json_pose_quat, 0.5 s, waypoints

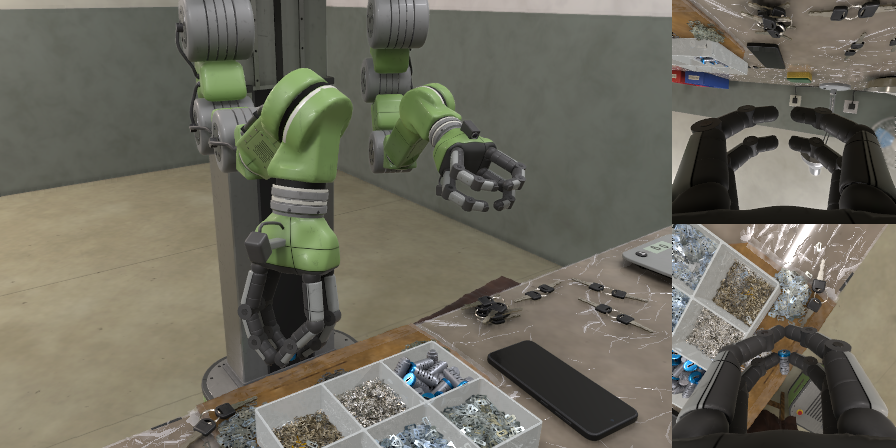R 585 -351 825, 15 -22 -96, -83 -57 0, 0, tips 18 -5 146, 18 8 146, -18 12 146, -18 -13 147. L 543 20 911, 91 -24 -35, 23 97 -8, 11, tips 18 14 131, 18 -13 131, -18 -13 131, -18 13 131. Camera 1055 -592 1185, -77 51 -38, 55 84 0
{"right": {"position": [0.585, -0.351, 0.825], "rotation": [0.064, 0.876, -0.462, 0.121], "gripper": 0.000, "thumb": [0.018, -0.005, 0.146], "index": [0.018, 0.008, 0.146], "middle": [-0.018, 0.012, 0.146], "ring": [-0.018, -0.013, 0.147]}, "left": {"position": [0.543, 0.020, 0.911], "rotation": [0.563, 0.070, 0.817, -0.101], "gripper": 0.011, "thumb": [0.018, 0.014, 0.131], "index": [0.018, -0.013, 0.131], "middle": [-0.018, -0.013, 0.131], "ring": [-0.018, 0.013, 0.131]}}

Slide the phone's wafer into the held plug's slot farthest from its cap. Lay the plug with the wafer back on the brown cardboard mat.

{"right": {"position": [0.578, -0.380, 0.795], "rotation": [0.073, 0.850, -0.506, 0.127], "thumb": [0.018, -0.003, 0.145], "index": [0.018, 0.005, 0.145], "middle": [-0.018, 0.008, 0.145], "ring": [-0.018, -0.009, 0.145]}, "left": {"position": [0.544, 0.019, 0.911], "rotation": [0.569, 0.071, 0.813, -0.101], "index": [0.018, -0.014, 0.131], "middle": [-0.018, -0.014, 0.131], "ring": [-0.018, 0.014, 0.131]}}
